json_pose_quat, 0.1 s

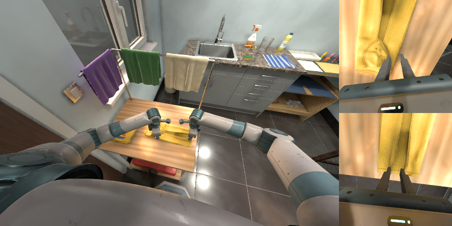R 533 -39 843, 0 0 -100, 100 1 0, 30. L 476 199 847, 1 0 -100, -90 -44 -1, 30. Base. Head 14 52. Camera 129 19 1618, 59 15 -79, 24 -97 0
{"right": {"position": [0.533, -0.039, 0.843], "rotation": [0.002, 0.705, 0.709, 0.002], "gripper": 0.030}, "left": {"position": [0.476, 0.199, 0.847], "rotation": [0.002, -0.849, 0.529, -0.002], "gripper": 0.030}, "base": [0.000, 0.000, 0.000], "head": [0.246, 0.907]}

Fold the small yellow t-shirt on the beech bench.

{"right": {"position": [0.530, -0.040, 0.853], "rotation": [0.001, 0.705, 0.709, 0.001]}, "left": {"position": [0.474, 0.198, 0.857]}, "head": [0.249, 0.907]}
